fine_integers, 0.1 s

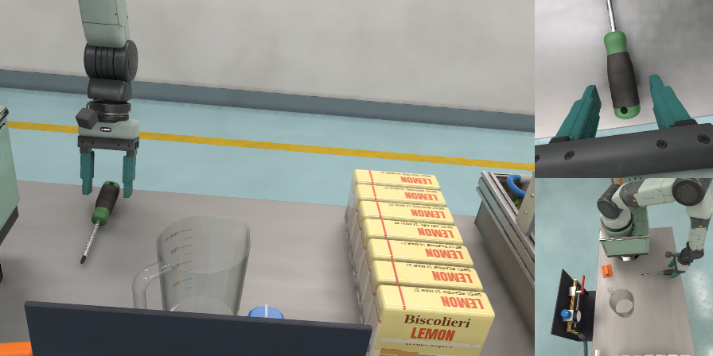R 198 246 32, 0 -35 -94, -100 0 0, 60. Camera 436 -621 617, 4 85 -53, 100 1 9
19761,24645,3210,20272,-20326,3653,6000

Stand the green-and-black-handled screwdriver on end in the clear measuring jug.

19730,24802,2115,20285,-20346,3642,6000
